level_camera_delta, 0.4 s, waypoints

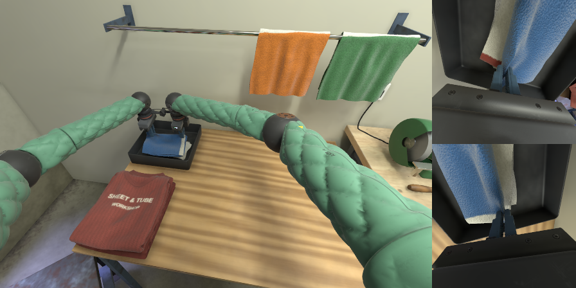R -173 651 802, 2 99 13, 15 -13 98, 5. L -337 661 825, 2 99 13, -14 13 -98, 8. Base. Head 0 41. Camera 1532, 0 67 75, 100 0 0

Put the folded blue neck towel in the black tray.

R503537516504500500502 L503527516505500500496 E501500
